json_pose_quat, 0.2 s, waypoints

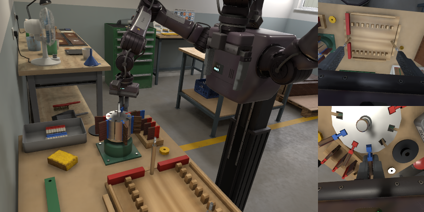R 499 -153 156, 0 0 -100, 81 -59 0, 7. L 375 238 424, 0 0 -100, 0 100 0, 110. Base. Camera 812 688 609, -45 -79 -43, -89 46 9
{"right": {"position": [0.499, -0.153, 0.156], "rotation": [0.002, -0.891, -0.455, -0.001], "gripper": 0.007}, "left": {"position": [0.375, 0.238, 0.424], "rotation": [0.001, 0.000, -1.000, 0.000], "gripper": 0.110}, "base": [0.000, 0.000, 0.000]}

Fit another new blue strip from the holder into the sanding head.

{"right": {"position": [0.499, -0.153, 0.143], "rotation": [0.002, -0.890, -0.455, -0.002], "gripper": 0.000}}
